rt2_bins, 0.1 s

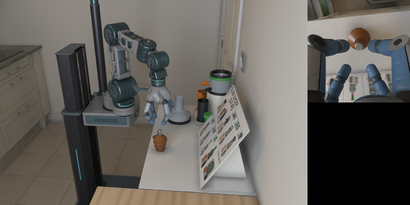R 336 -323 163, 0 0 -100, 78 63 0, 50, tips 0 -35 157, 34 0 158, 0 34 157, -35 0 157. Base. Camera 460 -1446 761, -12 90 -42, 99 12 -2

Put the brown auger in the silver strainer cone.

0 128 128 121 128 128 128 175 128 128 128 128 128 128 128 128 128 128 128 128 128 128 128
